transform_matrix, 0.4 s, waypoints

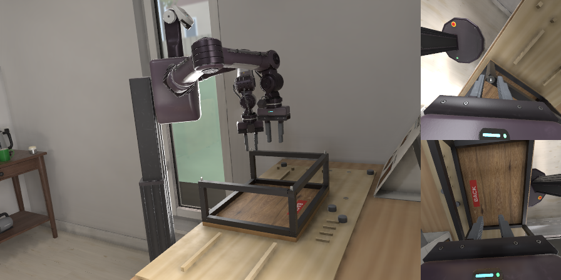R 411 -313 273, 0 0 -100, -85 52 0, 34. L 349 -64 187, 0 0 -100, 100 -3 0, 28. Base. Camera 182 -1595 564, -1 98 -21, 100 -1 -9
right matrix: -0.523 -0.853 0.002 0.411 -0.853 0.523 0.001 -0.313 -0.002 -0.001 -1.000 0.273; gripper: 0.034
left matrix: 0.025 1.000 -0.002 0.349 1.000 -0.025 0.001 -0.064 0.001 -0.002 -1.000 0.187; gripper: 0.028
base: 0.000 0.000 0.000

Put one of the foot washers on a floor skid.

right matrix: -0.522 -0.853 -0.005 0.410 -0.853 0.522 0.004 -0.313 -0.001 0.006 -1.000 0.273
left matrix: 0.022 1.000 0.000 0.351 1.000 -0.022 0.001 -0.057 0.001 0.000 -1.000 0.195
